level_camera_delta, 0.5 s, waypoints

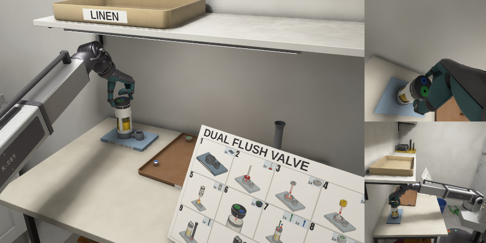R -229 497 1188, 1 100 -1, 70 0 72, 41, tips 15 6 122, 15 89 122, 6 35 84, -8 30 72, -18 32 65. Base. Camera 661, -1 44 90, 100 1 0

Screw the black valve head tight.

R499501501500373501492t500503500i500489500m500501502r499502506l501501506 B500500500
